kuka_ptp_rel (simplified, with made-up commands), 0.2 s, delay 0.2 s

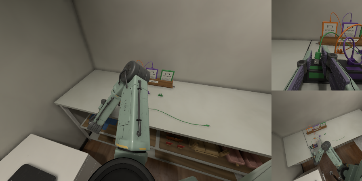R joints 28 113 -136 130 24 -115 -34, 749 -45 61, 82 -57 -1, -57 -82 3, 23. Torso joints 605. Base. Head -20 41. Camera 235 -29 542, 71 -26 -66, -34 -94 0

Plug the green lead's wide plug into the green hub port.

PTP_REL {A1 -0.70, A2 0.65, A3 -0.66, A4 -0.03, A5 0.84, A6 0.41, A7 0.86}
